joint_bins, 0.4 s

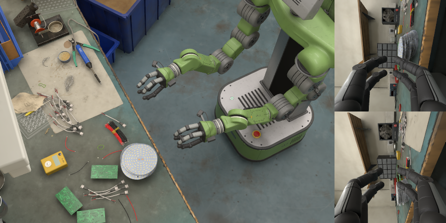R joints -13 5 45 92 161 61 -15, 703 -69 858, 98 18 -1, -1 0 -100, 30, tips 19 -23 147, 18 23 146, -18 23 146, -18 -23 147. L joints 5 -29 94 64 31 -47 -2, 677 198 866, 99 -12 0, 0 0 -100, 13, tips 18 15 146, 18 -15 146, -18 -15 146, -18 15 146. Torso joints 305. Camera 1050 812 2454, -22 -41 -88, -89 47 0

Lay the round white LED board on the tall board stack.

done
